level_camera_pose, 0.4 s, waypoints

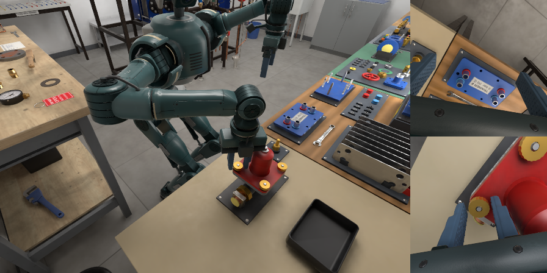R 98 457 390, 1 100 0, 99 -1 10, 34. L 237 333 760, 0 100 0, 43 0 90, 110. Base. Camera 1354, 1 67 74, 100 -1 0
R525614347501600500599499510034 L559583440500600500543500590110 B500500500

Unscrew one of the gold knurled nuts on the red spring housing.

R525614347501600500563500422034
